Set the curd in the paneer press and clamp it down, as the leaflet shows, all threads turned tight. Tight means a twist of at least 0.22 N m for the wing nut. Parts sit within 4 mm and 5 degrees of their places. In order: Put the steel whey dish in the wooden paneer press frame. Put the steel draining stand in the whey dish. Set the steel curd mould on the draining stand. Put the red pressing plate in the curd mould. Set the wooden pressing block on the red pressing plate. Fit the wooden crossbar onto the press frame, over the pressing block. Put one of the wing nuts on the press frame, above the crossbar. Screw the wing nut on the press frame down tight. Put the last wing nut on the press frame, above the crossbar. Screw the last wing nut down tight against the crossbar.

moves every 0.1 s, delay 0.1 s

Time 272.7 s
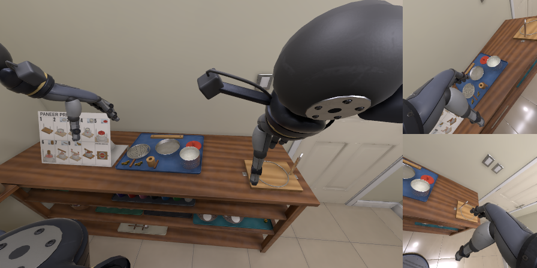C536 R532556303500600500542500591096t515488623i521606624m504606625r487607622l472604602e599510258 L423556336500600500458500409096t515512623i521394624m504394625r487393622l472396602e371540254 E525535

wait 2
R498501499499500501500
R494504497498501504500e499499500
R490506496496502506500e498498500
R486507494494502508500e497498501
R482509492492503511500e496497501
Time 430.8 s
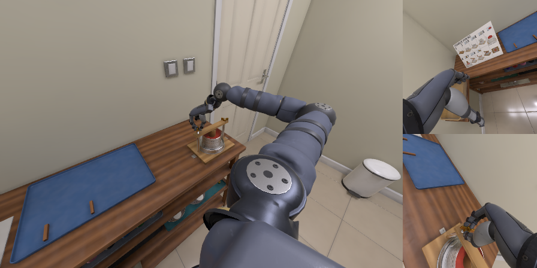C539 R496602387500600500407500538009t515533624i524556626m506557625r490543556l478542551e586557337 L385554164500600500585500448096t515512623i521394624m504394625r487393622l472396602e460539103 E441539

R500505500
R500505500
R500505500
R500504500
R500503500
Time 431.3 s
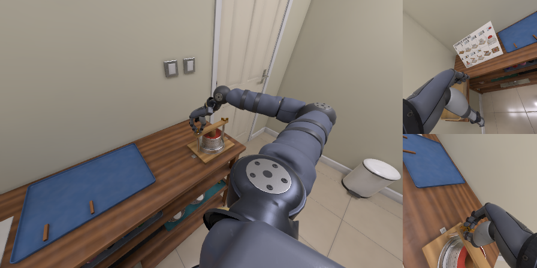C539 R496605387500600500407500538009t515533624i523556626m506557625r490543556l478542551e586557336 L385554164500600500585500448096t515512623i521394624m504394625r487393622l472396602e459539103 E441539

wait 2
Rt503510497i499492497m500498499
Rt501504499i500497499m500499500
Rt500499500i500501500m500501500
Rt500498500i500503500m500502500
Rt500497500i500504500m500504500
Rt500496500i500504500m500505500
Rt501489500i499515500m500513500r500498504l500499501
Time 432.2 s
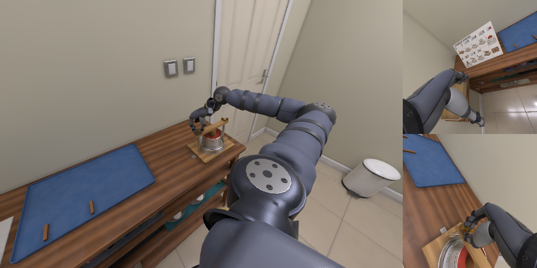C539 R496606387500600500407500538014t514529624i524558626m506559625r490543556l478542551e586557336 L385554164500600500585500448096t515512623i521394624m504394625r487393622l472396602e460539103 E441539

Ri499515500m500513500r500499503l501498505
Rt501494500r500498507l500499504
Rm501504500r500500504l500499503
Rr500500504l500500502
Rr500500502
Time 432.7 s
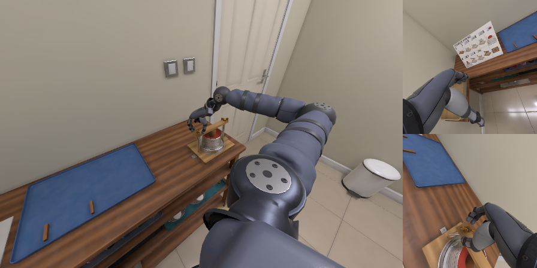C539 R496606387500600500407500538039t515519624i523574626m506574625r490541562l478540555e586557336 L385554164500600500585500448096t515512623i521394624m504394625r487393622l472396602e460539103 E441539

Ri501500500r500500502l501500502
R497502501r500500502
R494504501r500500502l500500502
R491503497r500499501l500500502
R489501492r500499501
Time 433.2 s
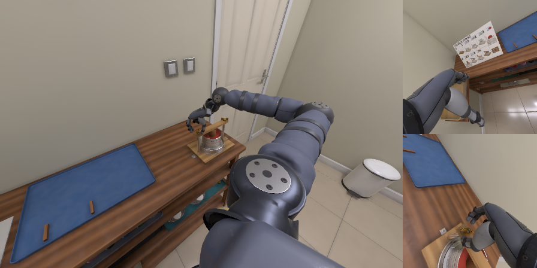C539 R494607387500600500407500538040t515519624i524574626m507574625r490541566l478540558e585557337 L385554164500600500585500448096t515512623i521394624m504394625r487393622l472396602e459539103 E441539

R486499493
R484499497
R484500504
R486500510
R491500514t501505500
